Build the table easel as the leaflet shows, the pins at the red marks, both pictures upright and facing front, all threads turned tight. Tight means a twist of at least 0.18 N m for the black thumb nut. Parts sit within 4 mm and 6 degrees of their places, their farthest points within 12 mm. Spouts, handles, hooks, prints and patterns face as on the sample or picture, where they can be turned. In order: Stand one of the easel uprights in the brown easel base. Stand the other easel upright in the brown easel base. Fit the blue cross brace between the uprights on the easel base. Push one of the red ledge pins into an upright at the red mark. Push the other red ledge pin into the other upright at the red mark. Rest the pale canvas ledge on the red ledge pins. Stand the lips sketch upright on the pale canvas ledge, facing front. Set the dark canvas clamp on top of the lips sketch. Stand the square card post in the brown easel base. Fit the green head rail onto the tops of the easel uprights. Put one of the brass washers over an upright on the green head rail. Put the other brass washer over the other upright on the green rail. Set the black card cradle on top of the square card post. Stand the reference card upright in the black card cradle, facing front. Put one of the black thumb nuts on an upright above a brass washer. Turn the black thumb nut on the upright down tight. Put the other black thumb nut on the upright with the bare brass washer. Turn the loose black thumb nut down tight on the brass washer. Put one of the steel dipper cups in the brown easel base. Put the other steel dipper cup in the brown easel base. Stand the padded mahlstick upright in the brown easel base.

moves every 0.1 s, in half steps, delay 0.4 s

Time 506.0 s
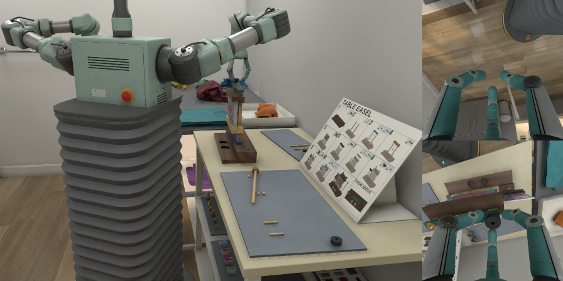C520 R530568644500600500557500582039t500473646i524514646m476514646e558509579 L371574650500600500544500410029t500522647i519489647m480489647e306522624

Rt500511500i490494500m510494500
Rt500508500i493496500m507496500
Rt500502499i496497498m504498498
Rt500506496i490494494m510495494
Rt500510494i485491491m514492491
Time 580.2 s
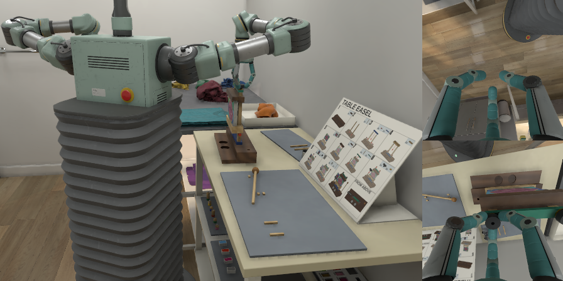C520 R532568611500600500549500587026t500480647i518510647m481511647e570517552 L371574650500600500544500410029t500522647i519489647m480489647e306522624

R501496497500636500500m514491493
R501496497502648499500
R501496497502652499500
R498496497502652499500
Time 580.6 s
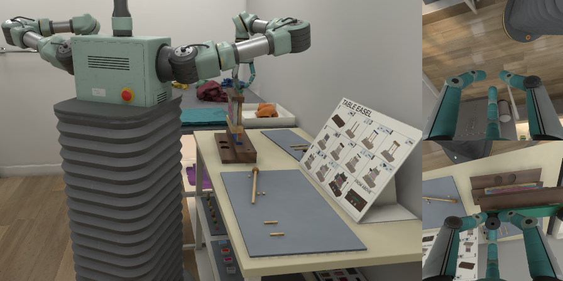C520 R532569611500600500557500582023t500481645i517509645m483510645e570517552 L371574650500600500544500410029t500522647i519489647m480489647e306522624

R498498497501652502500
R498498497501650502500
R501496497501650502500
R501496497500650500500
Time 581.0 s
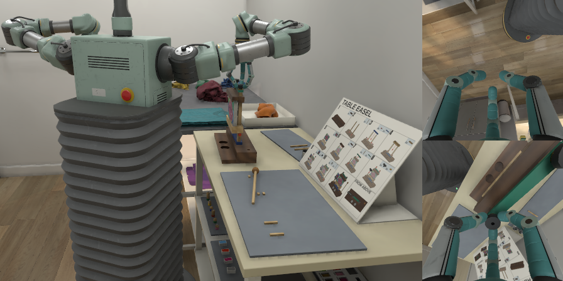C520 R532569611500600500598500519023t500481645i517509645m483511645e571520553 L371574650500600500544500410029t500522647i519489647m480489647e306522624

R499496498500652500500i484494492m512490493e500506507
R498496497500652500500
R498498497500652500500
R498498497500652500500
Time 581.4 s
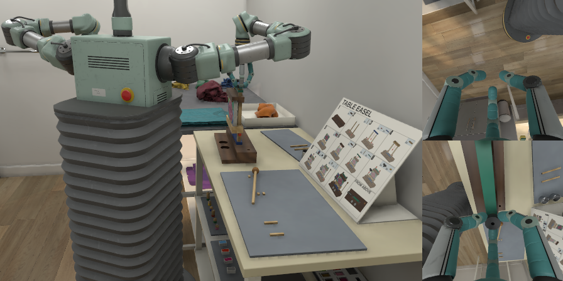C520 R532569611500600500580500439023t500481645i518509645m483511645e571523553 L371574650500600500544500410029t500522647i519489647m480489647e306522624

R498496497500652500500
R499496498500652500500
R499496498500650500500
R499498498500650500500
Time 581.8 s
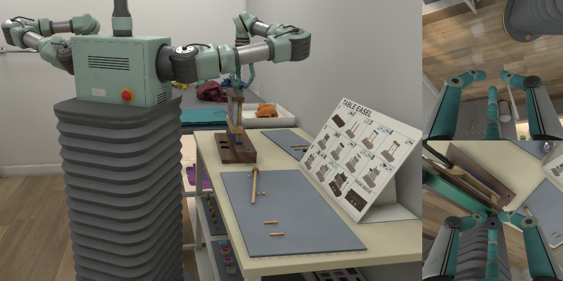C520 R532569611500600500507500400023t500481645i517509645m483510645e571524554 L371574650500600500544500410029t500522647i519489647m480489647e306522624

R499496498500650500500
R499496498500652500500
R499496498500652500500
R499498498500652500500
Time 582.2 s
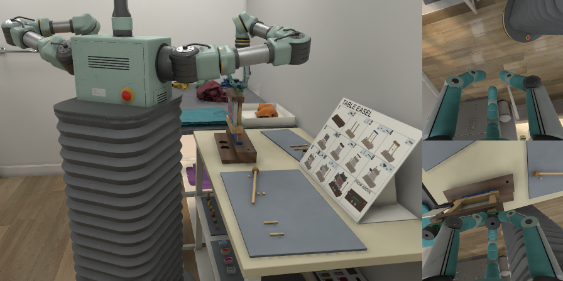C520 R532569611500600500430500428023t500481645i517509645m483510645e572527555 L371574650500600500544500410029t500522647i519489647m480489647e306522624

R498496497500652500500
R498496497500652500500
R498496497502650499500
R499498498502650499500
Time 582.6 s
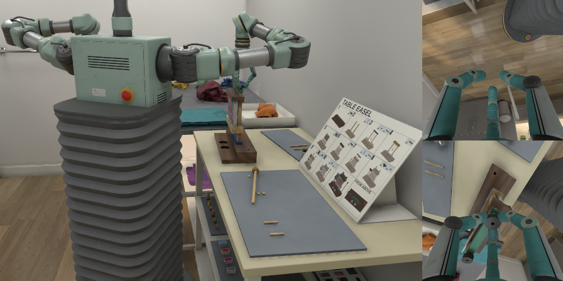C520 R532569611500600500400500505023t500481645i517509645m483510645e572530557 L371574650500600500544500410029t500522647i519489647m480489647e306522624

R499498498502650499500
R499496498501634502500
R501496497501592502500
hold
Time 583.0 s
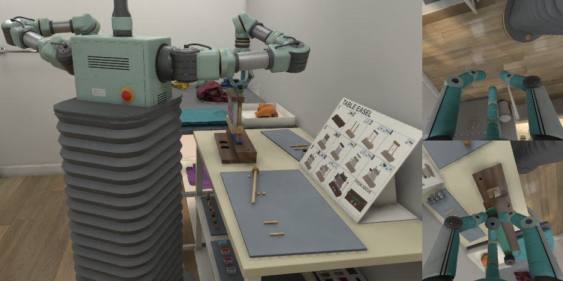C520 R532569611500600500437500578023t500481645i517509645m483510645e572534558 L371574650500600500544500410029t500522647i519489647m480489647e306522624

hold
R498496497
hold
Rt500509496i487494494m511492494
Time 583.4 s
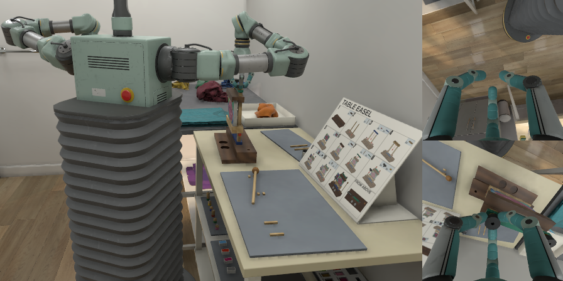C520 R532569611500600500508500600023t500481645i517509645m483510645e571538560 L371574650500600500544500410029t500522647i519489647m480489647e306522624

Rt500504499i495497498m505496498
Rt500499500i501500500m499500500
Rt500498500i501501500m499501500
Rt500497500i502502500m498501500
Rt500496500i503502500m497502500
hold
Ri503502500m498501500
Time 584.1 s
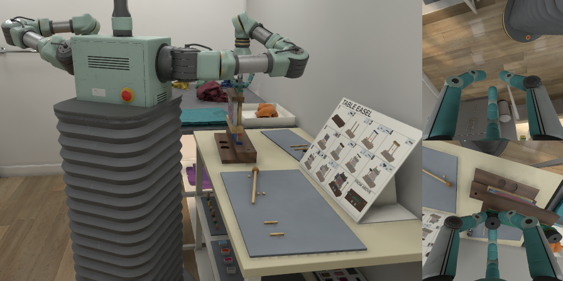C520 R532569611500600500514500599025t500480646i518510646m482510646e571538560 L371574650500600500544500410029t500522647i519489647m480489647e306522624

Rt500498500m498501500
Rt500498500i502501500
R501498497500496500500t500498501m498501501
R501498497500462500500t500498501i501501501
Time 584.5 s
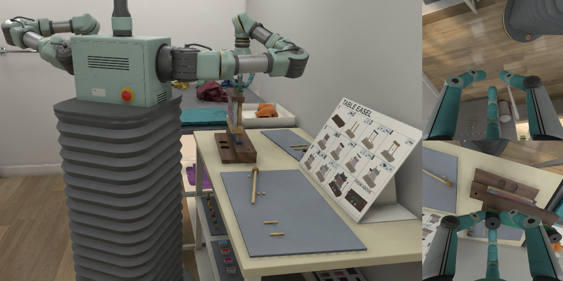C520 R532569611500600500514500599033t500475646i521512646m478512646e571538560 L371574650500600500544500410029t500522647i519489647m480489647e306522624

R501498497500416500500
R499498498500376500500
R499498498500356500500
R499498498500350500500
R501498497500350500500
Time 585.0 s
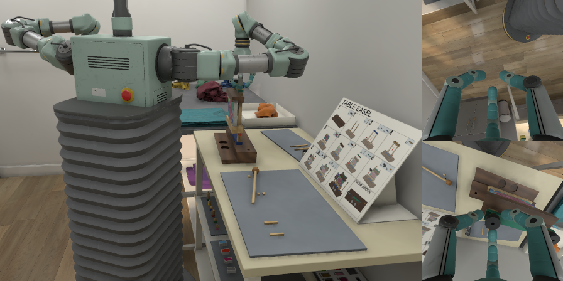C520 R532569611500600500505500600039t500472647i524514647m476514647e571538560 L371574650500600500544500410029t500522647i519489647m480489647e306522624

R501498497500348500500
R501498497500348500500
R499498498500348500500
R499498498500350500500
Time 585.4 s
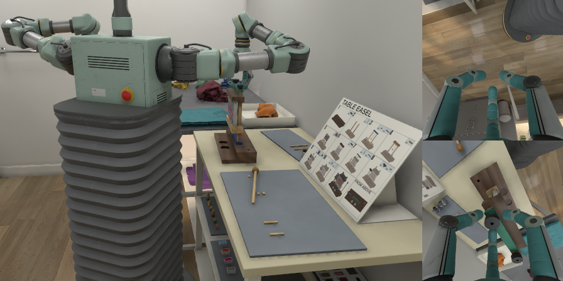C520 R532569611500600500433500574039t500472647i524514647m476514647e572534558 L371574650500600500544500410029t500522647i519489647m480489647e306522624

R499498498500350500500
R501498497502348499500
R500498496500348500500
R500498496500348500500
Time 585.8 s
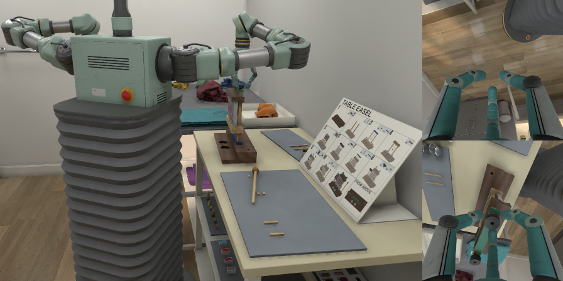C520 R532569611500600500400500499039t500472647i524514647m476514647e572530557 L371574650500600500544500410029t500522647i519489647m480489647e306522624

R501496497500348500500
R499496498500348500500
R499498498500348500500
R499498498500350500500
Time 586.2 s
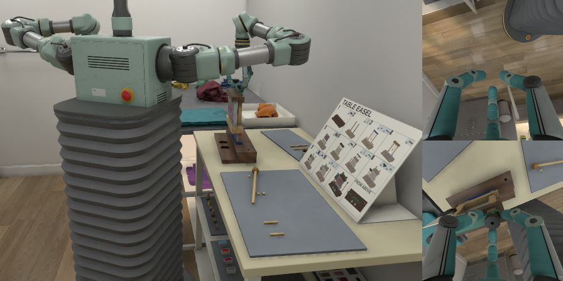C520 R532569611500600500434500424039t500472647i524514647m476514647e572527555 L371574650500600500544500410029t500522647i519489647m480489647e306522624

R501498497500350500500
R501498497500348500500
R501498497500348500500
R501498497500348500500
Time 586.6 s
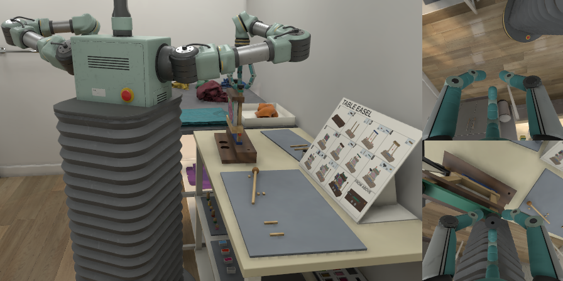C520 R532569611500600500513500401039t500472647i524514647m476514647e571524554 L371574650500600500544500410029t500522647i519489647m480489647e306522624

R499496498500348500500
R499498498500348500500
R499498498500348500500
R500498496500348500500
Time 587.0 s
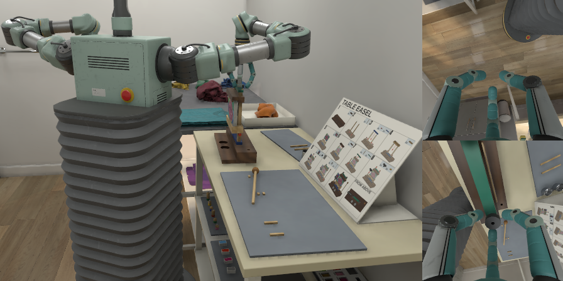C520 R532569611500600500583500444039t500472647i524514647m476514647e571522554 L371574650500600500544500410029t500522647i519489647m480489647e306522624

R501498497500348500500
R501498497500352500500
R499498498500388500500e496484500
R499496498500434500500
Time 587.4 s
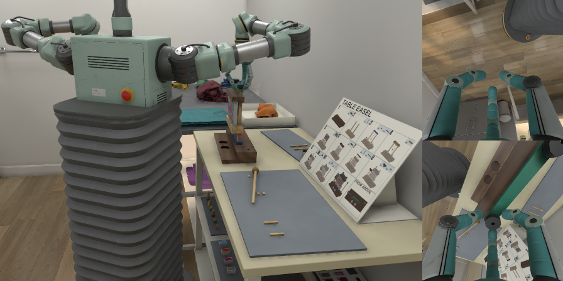C520 R532569611500600500597500525039t500472647i524514647m476514647e571520553 L371574650500600500544500410029t500522647i519489647m480489647e306522624

R499496498500474500500
hold
hold
hold
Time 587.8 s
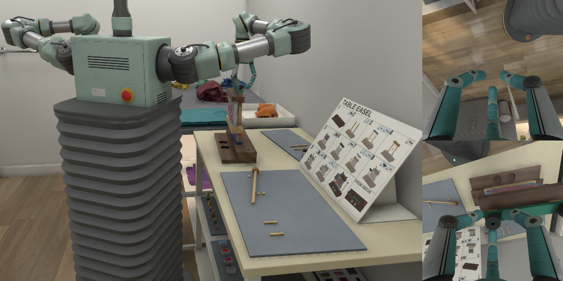C520 R532569611500600500553500585039t500472647i524514647m476514647e570518552 L371574650500600500544500410029t500522647i519489647m480489647e306522624

Rt500507500i494496500m506496500
Rt500512500i489494500m511494500
Rt500505499i497498499m504498499
Rt500505498i493496497m507496497
Rt500507496i489494494m512493494
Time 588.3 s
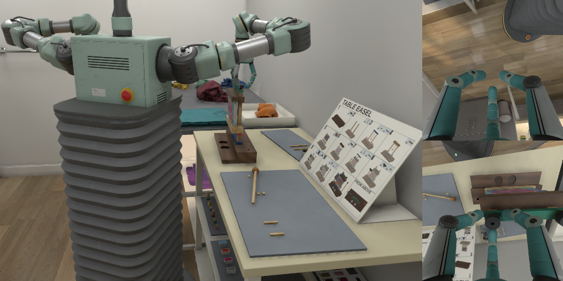C520 R532569611500600500547500588039t500472647i524514647m476514647e570517552 L371574650500600500544500410029t500522647i519489647m480489647e306522624

Rt500509496i487493494m513492493
R501498497500516500500t500509496
R500498496500554500500
R500498496500594500500
R498496497500622500500t500508497i488495495m511493495
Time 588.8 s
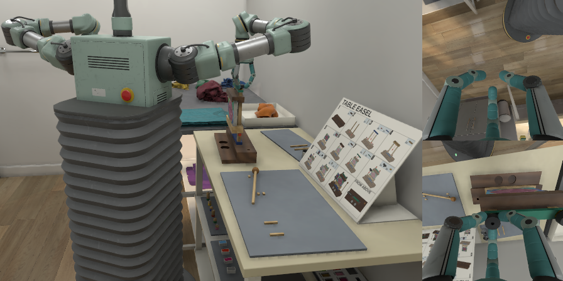C520 R532569611500600500547500588024t500480646i517510646m482510647e570517552 L371574650500600500544500410029t500522647i519489647m480489647e306522624

R499496498500632500500
R499496498500634500500
R501498497500636500500
R500498496500636500500
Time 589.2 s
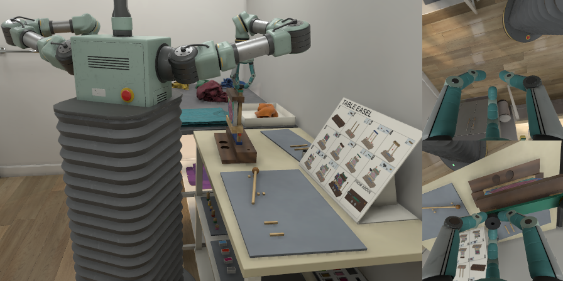C520 R532569611500600500572500569024t500480646i518509646m483511646e570518552 L371574650500600500544500410029t500522647i519489647m480489647e306522624

R501498497500636500500
R498498497500636500500m510491494
R499498498502634499500
R499498498502636499500
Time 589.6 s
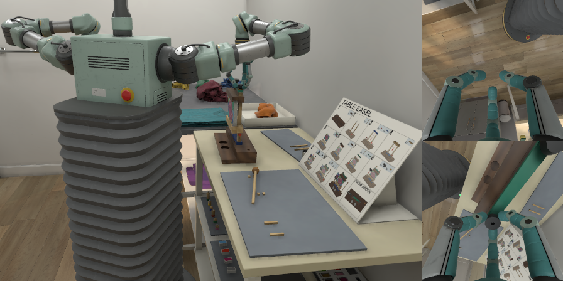C520 R532569611500600500600500502024t500480646i518509646m483511646e571520553 L371574650500600500544500410029t500522647i519489647m480489647e306522624

R501498497502620499500
R498498497500582500500i487496494e501502502
hold
hold
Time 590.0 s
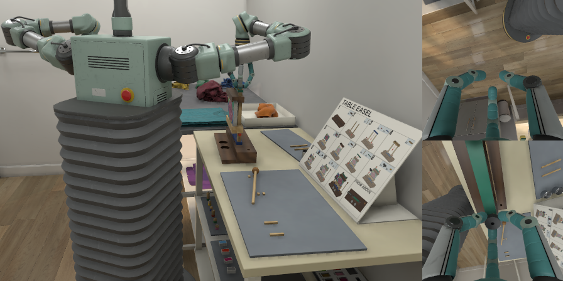C520 R532569611500600500574500433024t500480646i518509646m482510646e571522554 L371574650500600500544500410029t500522647i519489647m480489647e306522624

hold
hold
R499496498500542500500
R499496498500584500500
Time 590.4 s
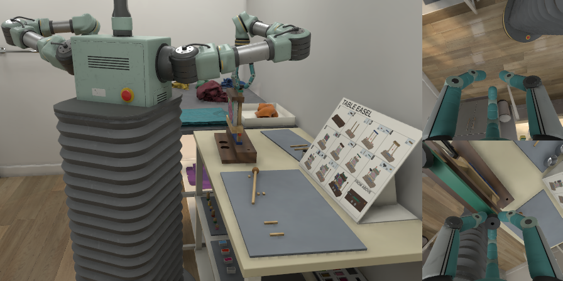C520 R532569611500600500537500407024t500480646i517510646m482510646e571523554 L371574650500600500544500410029t500522647i519489647m480489647e306522624

R499498498500620500500
R499498498500632500500
R499498498500634500500
R498498497500636500500t500509496m512492494
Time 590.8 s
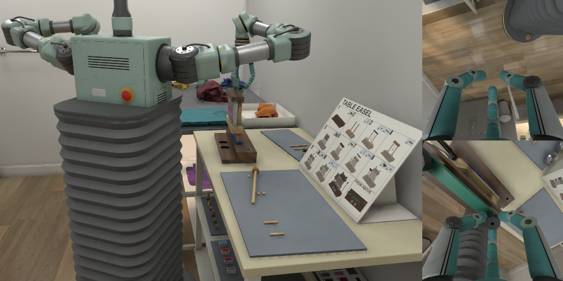C520 R532569611500600500528500404024t500480646i517510646m482510646e571523554 L371574650500600500544500410029t500522647i519489647m480489647e306522624

R498496497502634499500i488496495m511493495
R498498497502636499500
R499496498500636500500i487495494m512492494
R499498498501636502500t500508496i488496495m511492494
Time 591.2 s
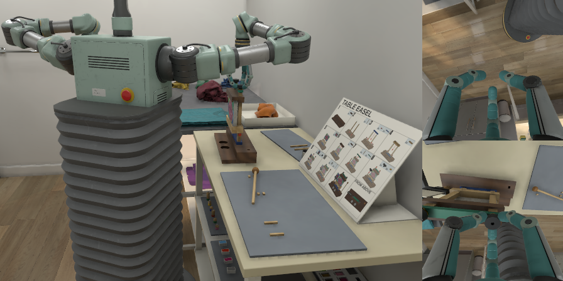C520 R532569611500600500458500409024t500480646i517510646m482510646e571526555 L371574650500600500544500410029t500522647i519489647m480489647e306522624

R499498498501636502500
R499498498500628500500
R499496498500592500500
R499496498500552500500
